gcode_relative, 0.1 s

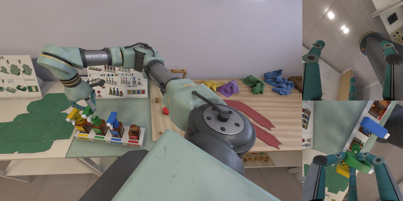R 500 -162 242, 3 -6 -100, -49 87 -6, 28, tips 0 -28 146, 17 9 146, -17 9 146. L 304 431 348, -1 0 -100, 50 -87 0, 142, tips 0 82 147, 71 -41 147, -71 -41 147. Base. Head -52 47. Camera 75 -60 658, 41 -54 -74, -79 -61 0

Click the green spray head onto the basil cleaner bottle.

T1 G91 G1 X-0.1 Y-0.8 Z-4.0 A0.0 B0.0 C0.0 S14.0
